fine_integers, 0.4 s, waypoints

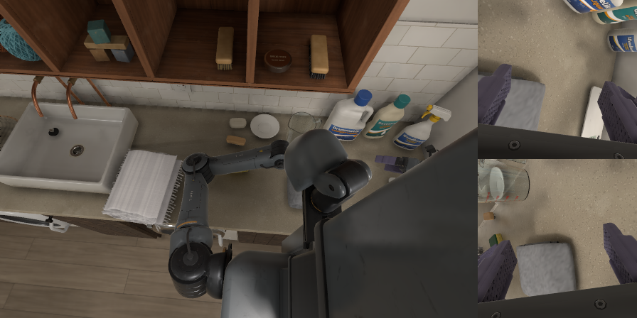R 490 -418 161, 44 63 -65, 2 -72 -69, 94. L 485 -165 160, 47 -61 -64, 2 -72 70, 94. Base. Camera 36 129 1026, 44 4 -90, 8 -100 0
48950,-41795,16082,-23252,1958,-5422,9400,48493,-16462,15962,23152,2524,5676,9400,0,0,0

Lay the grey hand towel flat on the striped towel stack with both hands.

48794,-41477,15807,-23195,2040,-5450,9400,48343,-16117,15881,23173,2522,5670,9400,-5315,8061,35
